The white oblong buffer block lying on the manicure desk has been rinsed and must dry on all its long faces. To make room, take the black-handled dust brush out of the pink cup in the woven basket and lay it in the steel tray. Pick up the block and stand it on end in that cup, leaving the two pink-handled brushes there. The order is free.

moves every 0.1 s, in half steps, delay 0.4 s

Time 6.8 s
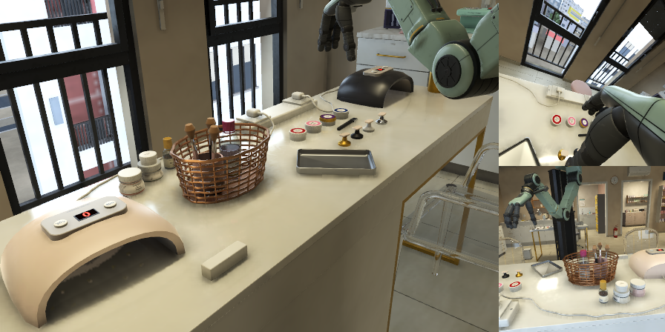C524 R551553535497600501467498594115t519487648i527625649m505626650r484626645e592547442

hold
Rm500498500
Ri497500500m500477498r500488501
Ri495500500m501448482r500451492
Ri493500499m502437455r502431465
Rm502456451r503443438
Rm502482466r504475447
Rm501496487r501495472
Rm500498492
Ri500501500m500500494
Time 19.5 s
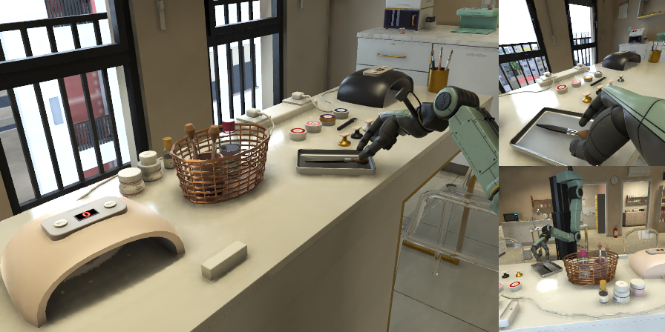C524 R565612508438577510511495599020t520529648i520583650m508553581r487549574e614602392

R438490431510488470500
R438492431510488470500
R438494431510488470500
R438496431510488470500
R437496433509488468500
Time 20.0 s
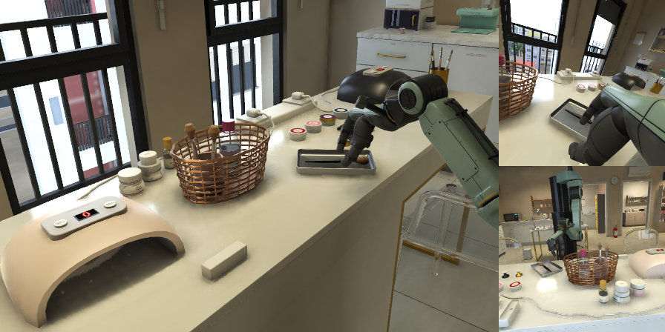C524 R548606489464592516497482598024t520526648i520586650m508552588r487549579e612603386

R435498431509488468500
R433498428510488467500
R433498425512486466500
R427500420512486463500
R423502415511486462500
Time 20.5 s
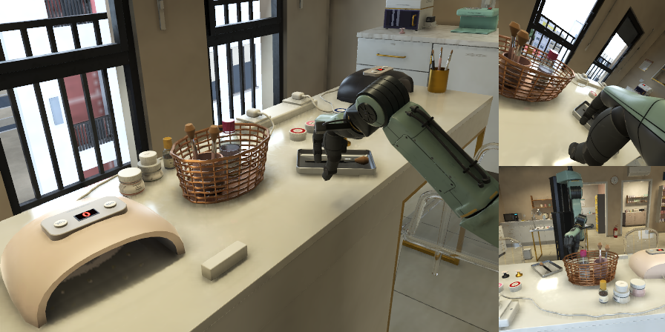C524 R532604470491597524481475595025t520526648i520586650m508552589r487549580e606602386

R421504412513486460500
R421506412513486460500
R423506415512486463500
R427508417511488464500
R431508419511488464500
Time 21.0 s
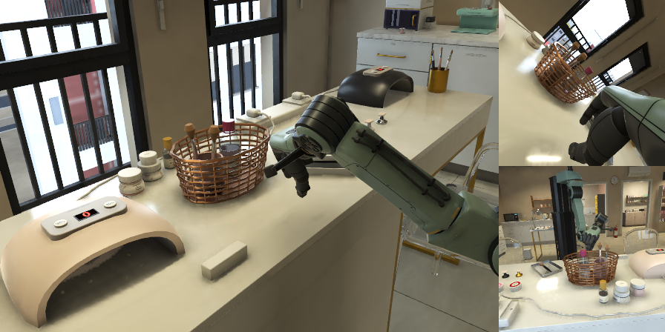C524 R514604449520591536461473588025t520526648i520586650m508552589r487549580e591600384

R432510423512488466500
R437512427510488467500
R443512431510488470500
R446512438509490473500
R453512445508492477500
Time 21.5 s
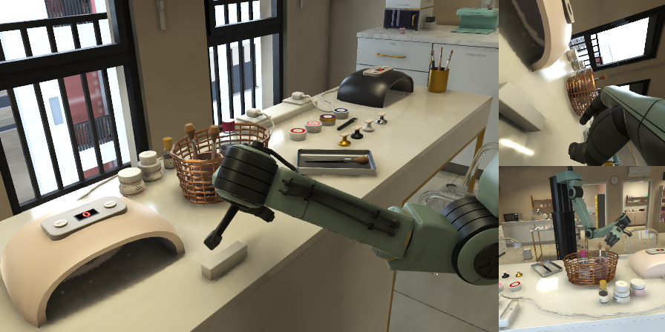C524 R494605426545573551442480579025t520526648i520586650m508552589r487549580e571592377

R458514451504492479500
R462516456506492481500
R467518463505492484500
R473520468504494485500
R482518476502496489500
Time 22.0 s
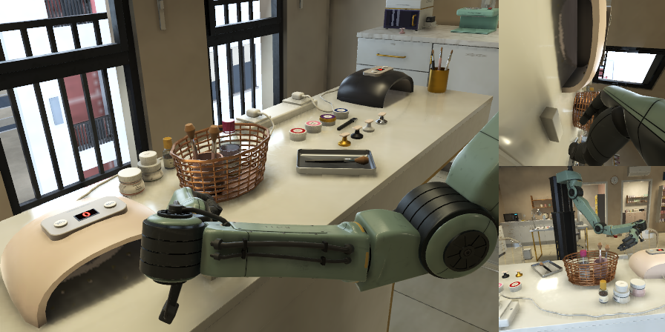C524 R479607409558552563431490572025t520526648i520586650m508552589r487549580e553581367

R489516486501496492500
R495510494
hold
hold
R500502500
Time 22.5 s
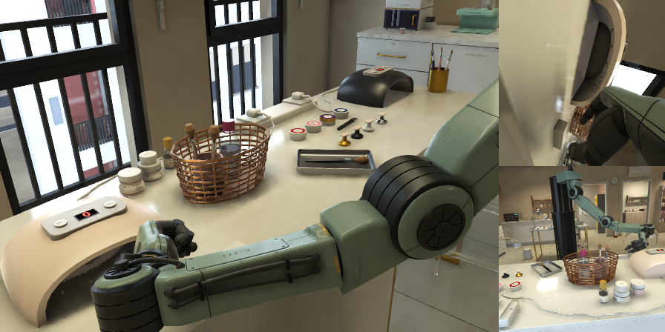C524 R471611399562539568426499567025t520526648i520586650m508552589r487549580e541568360

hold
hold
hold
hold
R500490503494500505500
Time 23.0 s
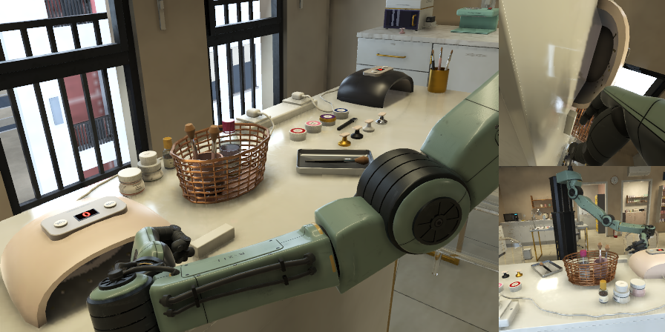C524 R470613399562538569425500567025t520526648i520586650m508552589r487549580e540566359

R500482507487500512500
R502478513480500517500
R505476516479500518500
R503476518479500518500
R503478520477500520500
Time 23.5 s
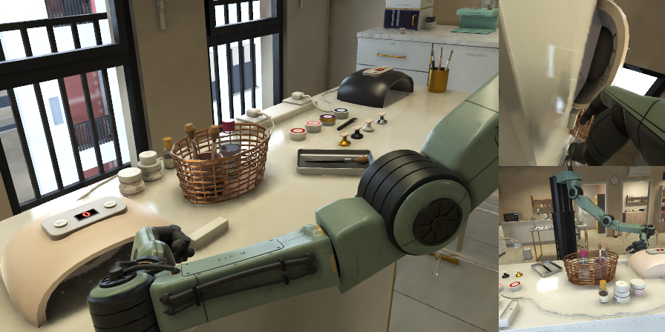C524 R470612399561540568425500567025t520526648i520586650m508552589r487549580e541567360

R505478529472500523500
R505478536469500526500
R505482544467500530500
R507486550461500535500
R509490556458502537500
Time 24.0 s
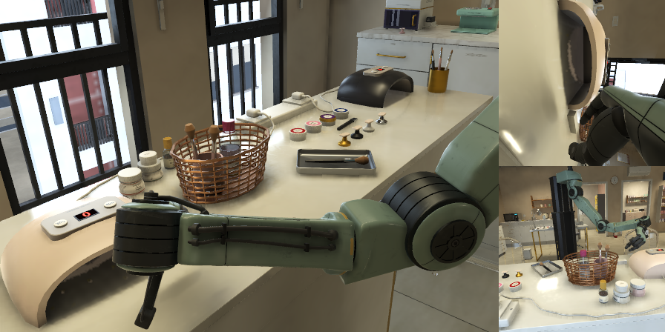C524 R470607402553561559425500566025t520526648i520586650m508552589r487549580e550577366

R510492560456500538500
R512498559456500538500
R512502556456500538500
R511506554458500537500
R512512556456500538500
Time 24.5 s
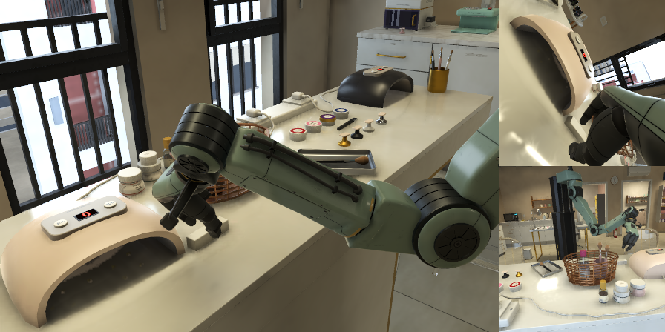C524 R471604414527591531425500566025t520526648i520586650m508552589r487549580e559586378

R514518555456500538500
R514522552456500538500
R513526548458500537500
R514532542458500534500
R514530532466500528500
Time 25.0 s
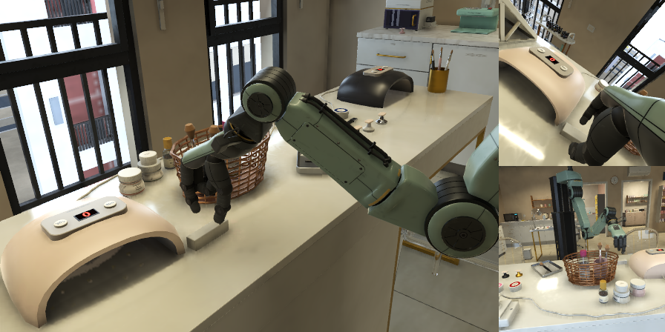C524 R473605427492599490424500565025t520526648i520586650m508552589r487549580e573592393

R510524520477502520500
R504514509488502511500
hold
hold
hold
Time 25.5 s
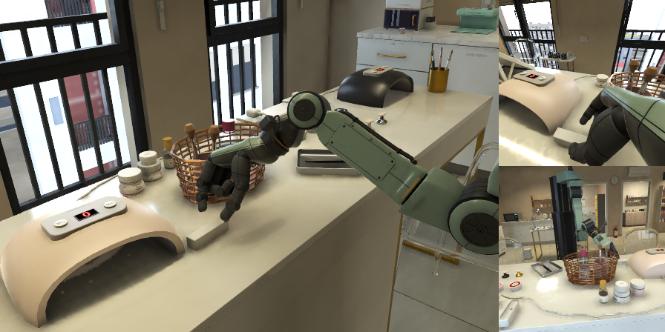C524 R475611438463581455424500565025t520526648i520586650m508552589r487549580e588597399

hold
R501506502
R504514505
R507524510498498501500
R510530513
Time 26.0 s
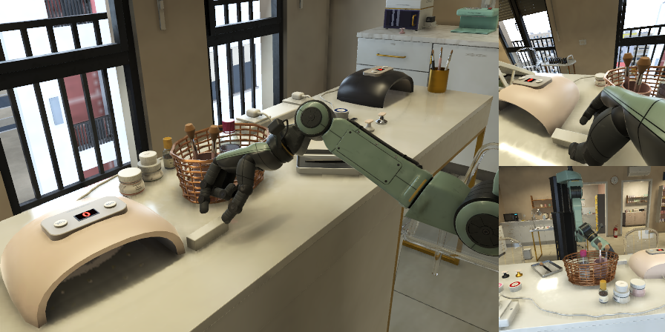C524 R476612439458577452424500565025t520526648i520586650m508552589r487549580e590597399

R510530513500498500500
R508526511t500501500i500498500
R506516508t500504500i501495500
R502508503i501495500
Rt499504500i500495500
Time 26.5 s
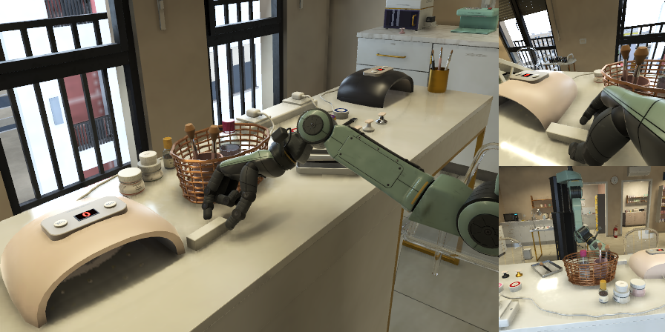C524 R478618441458576450423500564025t520526648i520586650m508552589r487549580e591598399

Rt499503500i500495500
R500500500t500503500i500495500
Rt500503500i501495500
Rt500504500i501495500
Ri501495500
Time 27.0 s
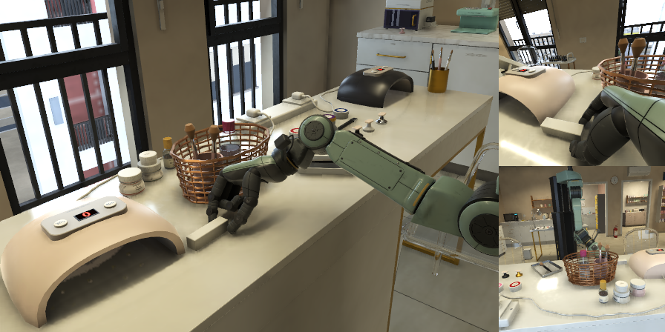C524 R478621442459576451423500564017t519530648i520581650m508553589r487549580e592598399

Rt499500500i500498500
Rt500504499i500495498m500500499r500500499
R500498500502500499500t501508498i501492497m500500496r500500496
R502492499505500494500t501510498i501491497
R503482498512502489500t501508498i501494498m500500496r500500496
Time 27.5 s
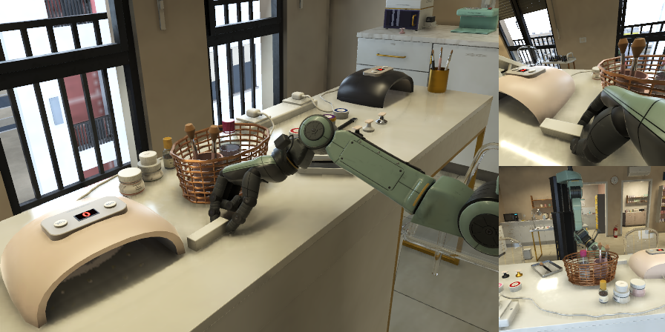C524 R479621442459577451423500564011t520533649i521575651m508553589r487549580e592598399

R508468497522504479500i501494499m500500496r500500497
R511456494529506468500i501493498m500500496r500500497
R508450491532506463500t500507499i501492498m500500496r500501497
R506454488535506461500t500508498i501491497m500500496r500501497
R503456488537506459500r500501497
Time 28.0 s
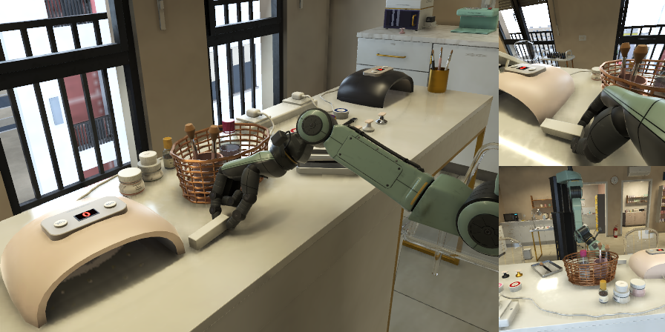C524 R479619442463582456424501565008t520535648i521573650m508553584r487549575e591598399

R501460484537506459500t501509498m500500497r500501497
R497466482537506459500m500501497r500501497
R494474479537506459500
R493480478535506461500
R490484477535506461500
